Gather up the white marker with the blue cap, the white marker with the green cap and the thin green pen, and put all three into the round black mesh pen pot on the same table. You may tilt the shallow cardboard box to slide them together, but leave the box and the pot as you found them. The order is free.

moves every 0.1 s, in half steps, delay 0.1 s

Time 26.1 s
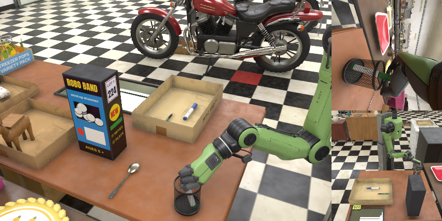C533 R508657403428563528461497408013t516524607i518560608m507544567r490542559e614653433

Rt500501499i499508500m500499505r500499505
Rt501504499m500500506r500499505
Rt501504499
Rm500500503r500500502
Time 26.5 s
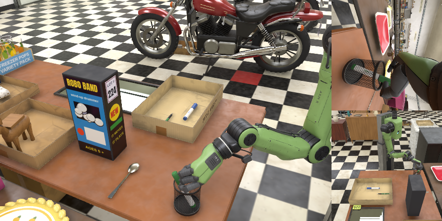C533 R508657403428563528461497408018t516523607i517568608m507543571r490541564e614653433

hold
hold
R506484494499500494500
R515468491498500489500
R523448494495500485500
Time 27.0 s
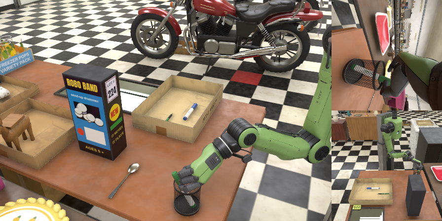C533 R509656403429564528461498408016t517525606i517569608m507543574r490541566e613653433

R525440502494502484500t500497500i500503500
R516448515487512494500
R505468529479520503500
R495486537473524511500
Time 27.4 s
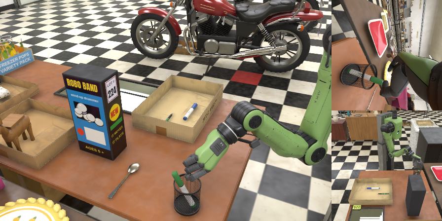C533 R513646403435571527458496409019t517523606i517571608m507543574r490541566e609651430

R488494540471524515500
R481500547470524516500
R477502557470522516500
R473506566470520516500
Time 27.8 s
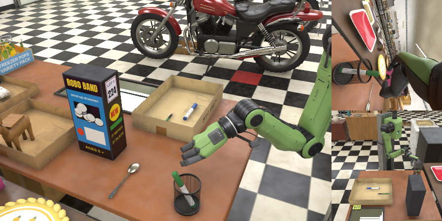C533 R511644411433570524445474421020t517522606i517572608m507543574r490541566e612653442

R471508574469518515500
R468510577465514513500
R467510579465508510500
R466512581467504507500
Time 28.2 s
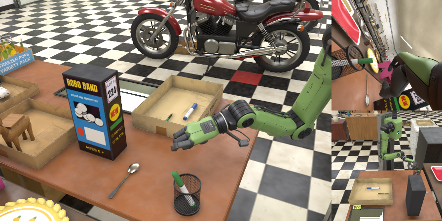C533 R505645425429568517440452436020t517522606i517572608m507543574r490541566e613651465

R465510582467502502500
R463508581465500499500
R465508582464500496500
R468510585465500491500
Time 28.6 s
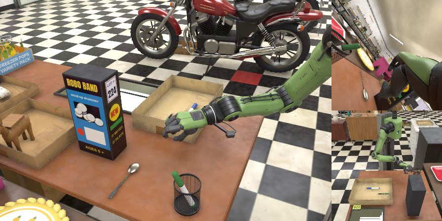C533 R498648441427568501440437451020t517522606i517572608m507543574r490541566e610639491

R472510587466500487500
R476510592465500484500
R479510594464502481500
R487510597465502480500
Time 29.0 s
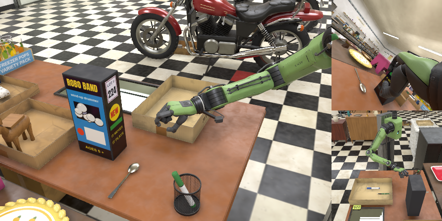C533 R493650459433572483435432467020t517522606i517572608m507543574r490541566e606624507

R494510597468504476500
R500512598470506473500
R507514595473508472500
R514518595474508471500
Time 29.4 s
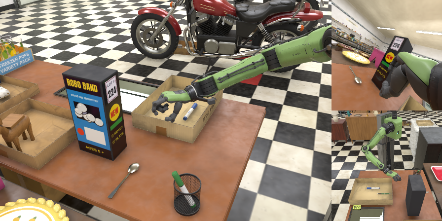C533 R492652478445577467423438483020t517522606i517572608m507543574r490541566e603609517

R521520595475510472500
R530524594479514470500
R537526593480516468500
R544528593483516467500
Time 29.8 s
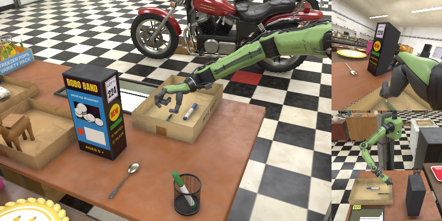C533 R496657497459580457411454499020t517522606i517572608m507543574r490541566e602599522

R548530591486516467500
R552530592490516465500
R558528591493518464500
R562528588494518465500
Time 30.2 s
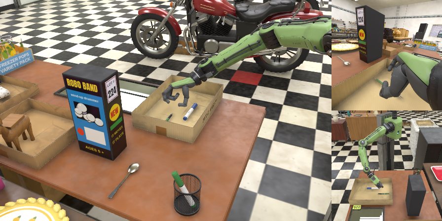C533 R506663516473583452404476513020t517522606i517572608m507543574r490541566e602590525

R566526586496518466500
R568524583499520466500
R565518576500520467500
R558516564500518471500
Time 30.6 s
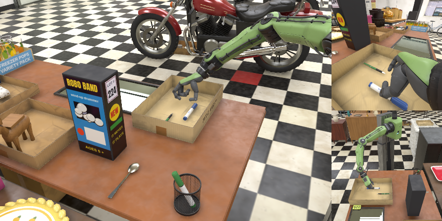C533 R520668534487587452404501527020t517522606i517572608m507543574r490541566e600584526

R547512552500514478500
R528506530502508487500
hold
hold
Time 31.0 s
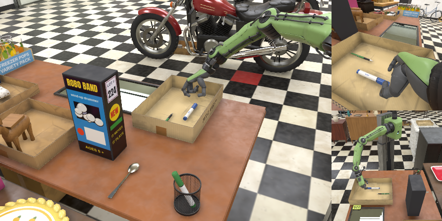C533 R530671545496588452408516536020t517522606i517572608m507543574r490541566e599581526

hold
hold
R502496497500496500500
R505494496499494497500
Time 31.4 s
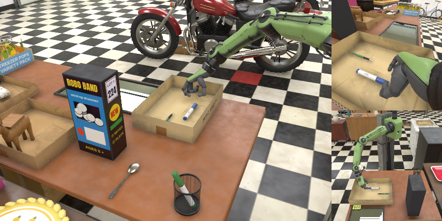C533 R530671545497588453408516537020t517522606i517572608m507543574r490541566e599580526

R504494498501494498500
hold
R500498500500500500500
hold
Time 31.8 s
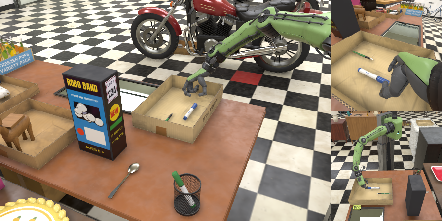C533 R531670545499588453407517533020t517522606i517572608m507543574r490541566e598580526

hold
R497516493506504502500
R496532488512508503500
R495542485517512504500
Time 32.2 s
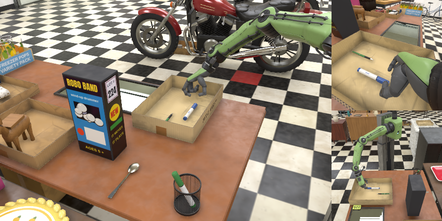C533 R531671545499589454408517534020t517522606i517572608m507543574r490541566e598580526

R497542486518514505500
R499536490518512505500
R502528494516510505500
R501520498512508508500
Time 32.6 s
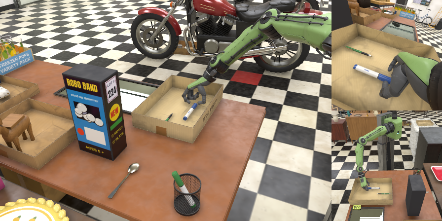C533 R530680543493593465411509544020t517522606i517572608m507543574r490541566e601582526

R501516498509506508500
R503514499507504507500
R502512497504502505500
hold
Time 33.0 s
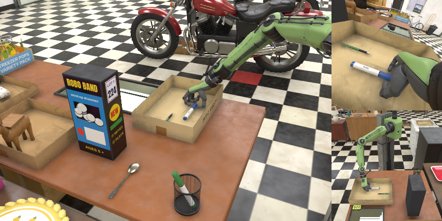C533 R530683543486595472412502548020t517522606i517572608m507543574r490541566e605586526

hold
Rm499501503
Rt500505500i500495500m499500502
hold
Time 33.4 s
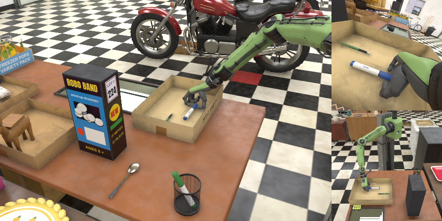C533 R530684543485595473412500548020t517522606i517572608m507543572r490541566e606587526

Ri500495500
Ri500495500
Rt500501500i500495500
Rt500499500i501495500
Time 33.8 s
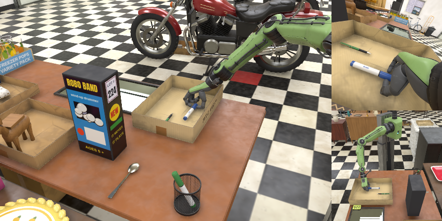C533 R530684543485595473412500548013t517527606i517566608m506543572r490541566e606587526

Rt500497500i501495500
Ri501495500
Ri501495500
Ri500497500
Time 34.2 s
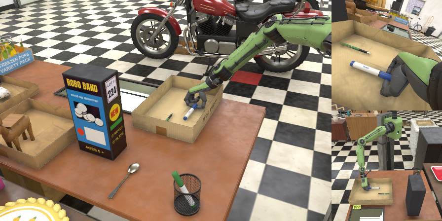C533 R530684543485595473412500548012t517525607i518560608m506543572r490541566e606587526

Rt500503499i500498498
Rt500506498i500497497m500501500r500500498
Rt501507498i501495497m501500497r500500497
hold
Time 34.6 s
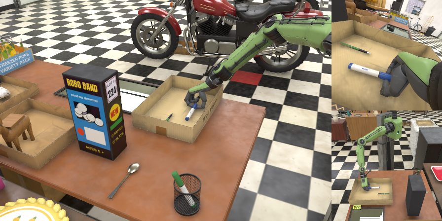C533 R530684543485595473412500548009t517526606i518558607m506543571r490541565e606587526

R500500500t500505499i501493498m500500497r500500497
R499496502497498498500i501493498m500500497r500500497
R499490502493496496500i501493497m500500497
R499484502493496493500m500500497r500501497
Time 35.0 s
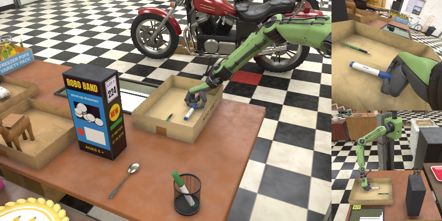C533 R530684543486595472412501548006t518530607i518559609m506544568r490541561e606587526

R499478502491494492500t499500498i501494497m500500497
R499474502488492492500t499499498i501496497m500501498r500501498
R499468502486490493500m500501500r500501499
R496460502483486493500i501495498m500501502
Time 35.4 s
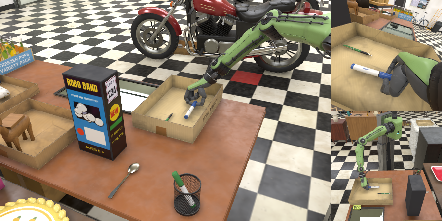C533 R530680543492594466411508544007t517529607i518559608m507544564r490542558e602582526

R498454503480486494500r500500501
R499452502479486496500
R502464501485490497500
R500480500
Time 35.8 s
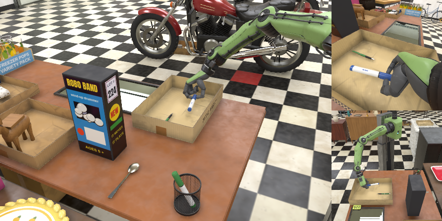C533 R530671543499588453407517534009t517528606i519558608m507545566r490542559e598579525

hold
R501498498500500500500
hold
hold
R484498477499496509500
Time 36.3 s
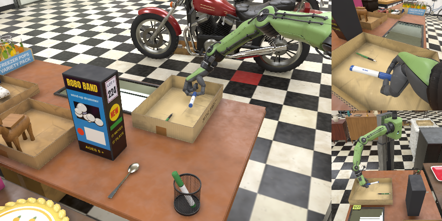C533 R530668543501587450407519531009t517528606i519558608m507545566r490542559e597579525

R465494451496490517500
R450488427495486523500
R443484415497484527500
R440480408496482531500
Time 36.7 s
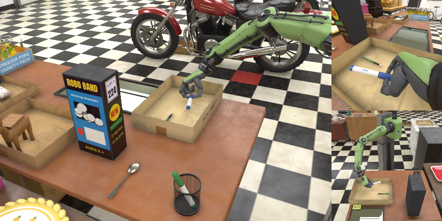C533 R523667534496585448404511525009t517528606i519558608m507545566r490542559e598580525

R443478405498482532500m500499501
R445476404500484533500t500502499i501495497
R448474401501486534500i501496498m500500499r500500499
R451472399504486534500m500500499
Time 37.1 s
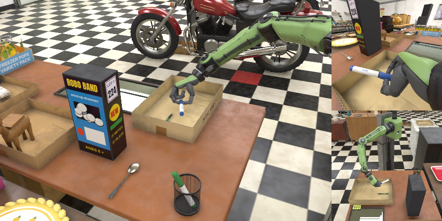C533 R511663515484583446401489513008t517528606i519558608m507544567r490542559e599585525

R457470398509486534500i501495497
R461468398511486534500t500502499m500500499
R466468399513488535500
R472466400519490534500t499501499i500496498
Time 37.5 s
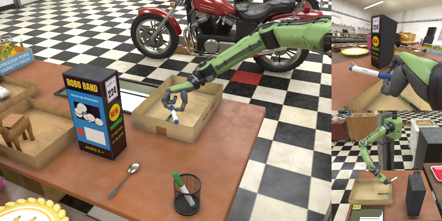C533 R501657494470580448406466501008t517528606i519558608m507544565r490542558e601592524

R477468404521492533500m500500501
R484468408524492533500r500500501
R490470412526494529500t500501499
R497468417527496528500m500500501
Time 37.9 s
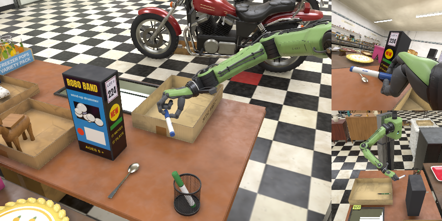C533 R496650475455578457417446489008t517528606i518558608m507544566r490542558e603602521

R502470420528498526500
R506470425531498525500
R509470427532498524500
R516468429533500522500
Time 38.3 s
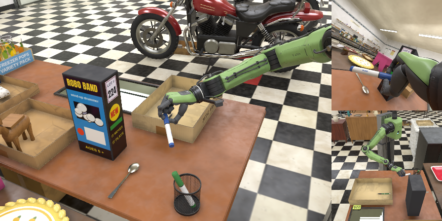C533 R496644459441576472428435475008t517528606i518558608m507544566r490542559e604613515

R519468431535502520500
R521468432536502519500
R522468433534502517500
R524468437534502513500
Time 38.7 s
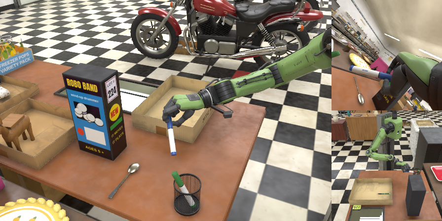C533 R499637446430570491438433459008t517528606i518558608m507544566r490542559e606627505

R525468440536502511500
R525468440535502509500
R523470443534500506500
R522472445537496502500
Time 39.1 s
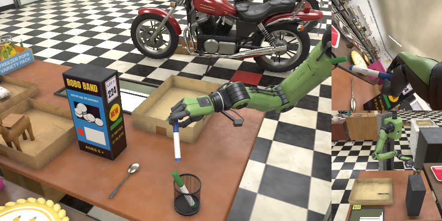C533 R503630434424564509443439445008t517528606i518558608m507544566r490542559e606643485

R521476447536494500500
R520478444534490499500
R518482443534486499500
R513488444535484497500
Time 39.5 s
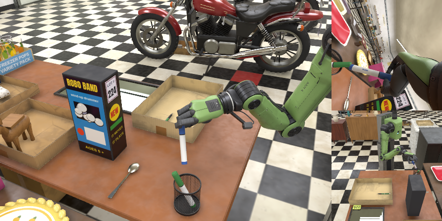C533 R507625423423559522445454430008t517528606i518558608m507544566r490542559e605651461

R507494449537482495500
R501498455537482495500
R498500463535480497500
R496504466533480498500
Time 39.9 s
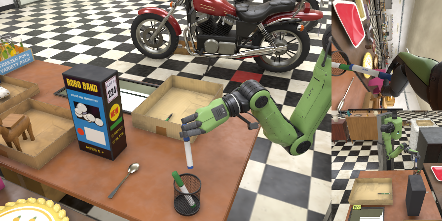C533 R509623413421555527454475415008t517528606i518558608m507544566r490542559e603652441

R495512471528482497500
R499528480520488499500
R502540489510492499500
R503532495
